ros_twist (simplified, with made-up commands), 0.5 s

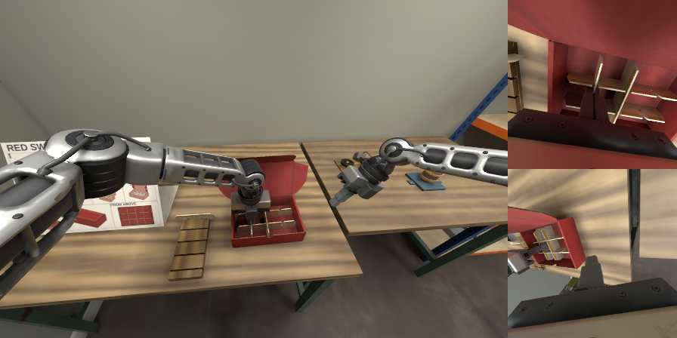R 414 -295 111, 1 47 -88, -2 -88 -47, 0. L 429 -34 36, 1 1 -100, -3 -100 -1, 1. Base. Head -6 42. Camera 122 -9 537, 74 -8 -67, -11 -99 0

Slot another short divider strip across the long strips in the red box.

right_twist: {linear: {x: 0.000, y: 0.000, z: 0.000}, angular: {x: 0.00, y: 0.00, z: 0.00}}
right_gripper: {position: 0.000}
left_twist: {linear: {x: 0.000, y: -0.001, z: 0.006}, angular: {x: 0.00, y: 0.00, z: 0.00}}
left_gripper: {position: 0.015}
cmd_vel: {linear: {x: 0.000, y: 0.000}, angular: {z: 0.000}}
head: {pan: 0.00, tilt: 0.00}
